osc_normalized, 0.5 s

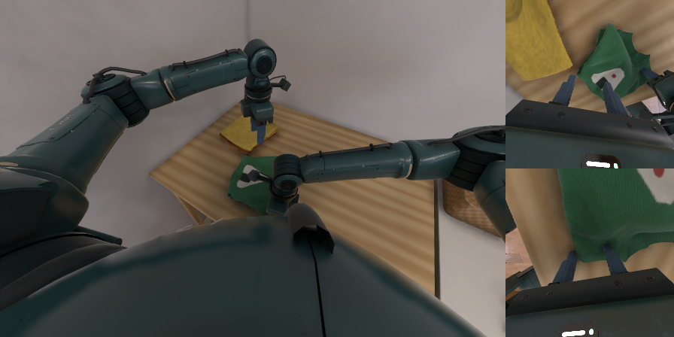R 323 -1 778, 0 0 -100, 100 -9 0, 50. L 503 105 918, -1 0 -100, -85 -53 1, 51. Base. Head 14 53. Camera 101 18 1274, 59 15 -79, 25 -97 0

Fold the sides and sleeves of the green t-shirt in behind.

[-0.002, -0.002, -0.029, 0.000, 0.000, 0.000, 0.10, 0.000, 0.000, 0.000, 0.000, 0.000, 0.000, 0.07, 0.000, 0.000, 0.000, 0.000, 0.000]
